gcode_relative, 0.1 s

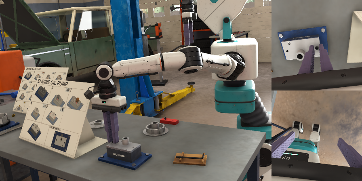R 279 -121 342, 0 0 -100, 0 -100 0, 128. L 465 618 71, 0 0 -100, 97 -26 0, 15. Base. Camera 21 1529 493, 34 -91 -24, -94 -32 -10

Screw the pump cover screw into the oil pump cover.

T2 G91 G1 X0.0 Y0.0 Z0.0 A0.0 B0.0 C12.7 S14.8
